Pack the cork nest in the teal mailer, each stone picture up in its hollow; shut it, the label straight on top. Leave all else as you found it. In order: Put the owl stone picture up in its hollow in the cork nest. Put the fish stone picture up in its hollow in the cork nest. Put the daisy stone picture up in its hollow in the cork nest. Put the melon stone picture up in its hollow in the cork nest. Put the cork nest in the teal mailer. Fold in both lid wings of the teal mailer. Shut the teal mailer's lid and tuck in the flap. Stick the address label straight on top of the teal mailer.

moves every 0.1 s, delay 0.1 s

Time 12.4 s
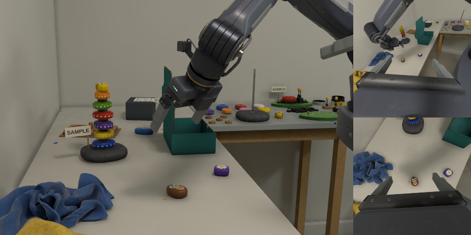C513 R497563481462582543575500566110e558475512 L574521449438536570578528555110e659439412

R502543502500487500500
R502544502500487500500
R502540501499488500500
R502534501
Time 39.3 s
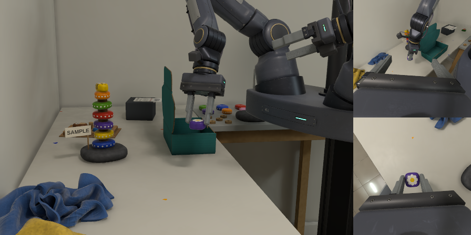C513 R509567522484590459407500536040e509466606 L560521511415536538549528582110e653439512

R468463523500514500500
R467465527500515501500
R467468532500515501500e518487529
R468472535500516500500
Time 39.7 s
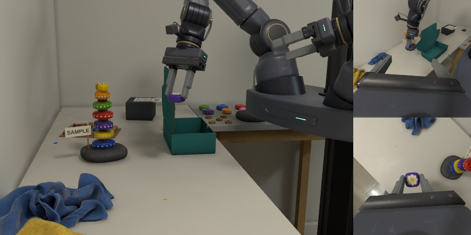C513 R495551531476590463416500554040e516458619 L560521511415536538549528582110e653439512

R468477539500516500500
R469481542500516500500
R469487545500517500500
R470493547500516500500
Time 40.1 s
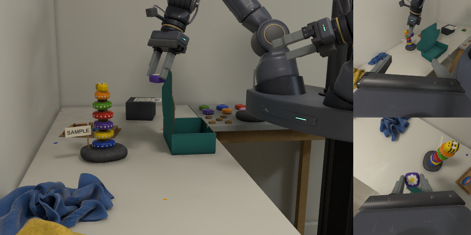C513 R481542547469590470431500572040e525453630 L560521511415536538549528582110e653439512

R472499548500516501500
R473504548500515501500
R474510548501515500500
R474514547500514500500
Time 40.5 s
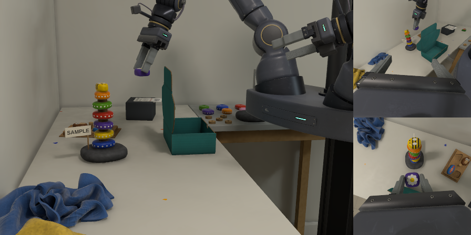C513 R469541567462590478450500586040e531451636 L560521511415536538549528582110e653439512

R475517545500513500500
R476520545500513500500
R476524544501513501500
R476526542500512501500
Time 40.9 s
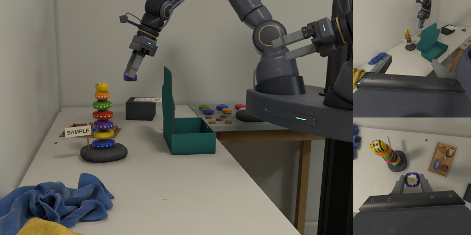C513 R458548587459590486468500595040e530453640 L560521511415536538549528582110e653439512

R478527539500511500500
R477530540500511500500
R477530537500510501500
R477531536500510501500
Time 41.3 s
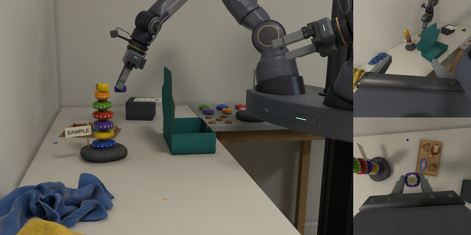C513 R448561604457590493484500599040e524459642 L560521511415537538549528582110e653439512

R478532534501509500500e479526508
R478534533501509500500
R479535531500509500500
R483532525500507501500
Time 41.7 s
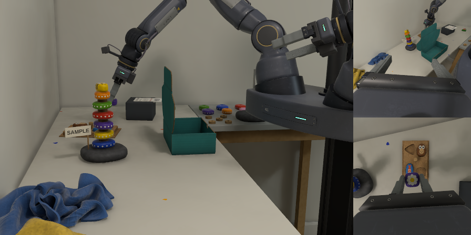C513 R438575619457590500498500600040e515470645 L560521511415537538549528582110e653439512

R489528517500504501500
R496523508
R500513502500501500500
R501504500
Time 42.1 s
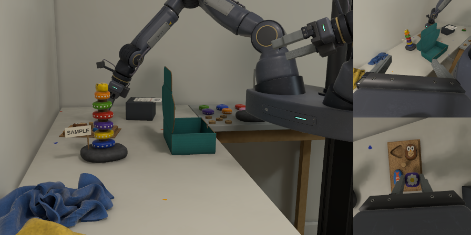C513 R432588627456590502505500600040e509479646 L560521512415537538549528582110e653439512

hold
R501499500
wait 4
R501498499
hold
